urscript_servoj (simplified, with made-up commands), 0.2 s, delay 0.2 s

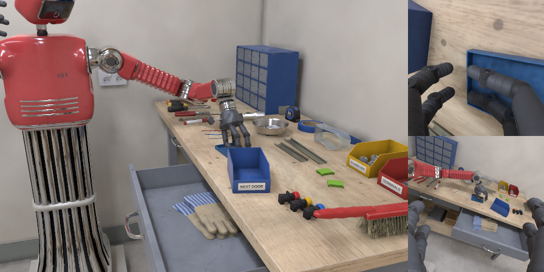R joints 79 34 -24 108 120 -78 57, 404 -59 614, -7 95 -29, 93 17 33, 126, tips 18 -74 147, 18 74 147, -18 74 147, -18 -74 147. L joints 0 63 19 95 62 -76 4, 487 627 170, 49 7 -87, -86 -11 -49, 17, tips 18 -4 140, 18 -37 147, -18 -37 147, -18 -4 137. Torso joints 431. Camera 1589 171 633, -91 27 -32, 29 96 0
right: servoj([1.3796, 0.5974, -0.4167, 1.8800, 2.1011, -1.3668, 0.9870])
right: rq_move(0)
right: set_thumb([0.018, -0.074, 0.147])
right: set_index([0.018, 0.074, 0.147])
right: set_middle([-0.018, 0.074, 0.147])
right: set_ring([-0.018, -0.074, 0.147])
left: servoj([-0.0008, 1.1050, 0.3321, 1.6619, 1.0796, -1.3316, 0.0611])
left: rq_move(220)
left: set_thumb([0.018, -0.004, 0.140])
left: set_index([0.018, -0.037, 0.147])
left: set_middle([-0.018, -0.037, 0.147])
left: set_ring([-0.018, -0.004, 0.137])
set_torso([0.431])

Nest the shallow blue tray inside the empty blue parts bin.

left: servoj([-0.0043, 1.0992, 0.3318, 1.6578, 1.0779, -1.3238, 0.0517])
